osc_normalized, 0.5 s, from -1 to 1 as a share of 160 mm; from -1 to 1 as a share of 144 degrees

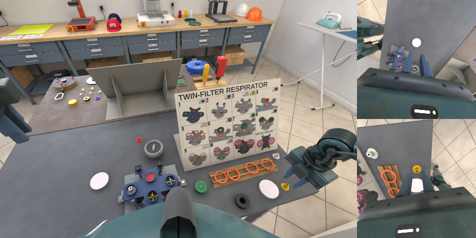R 338 -386 54, 0 1 -100, -92 -39 -1, 26. L 325 334 319, 0 0 -100, 91 42 0, 18. Base. Head 0 45. Camera 111 0 571, 71 0 -70, 0 -100 0

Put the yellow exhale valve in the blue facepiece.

[-0.005, 0.000, -0.170, 0.000, 0.000, 0.000, 0.53, 0.000, 0.000, 0.000, 0.000, 0.000, 0.000, 0.67, 0.000, 0.000, 0.000, 0.000, 0.000]
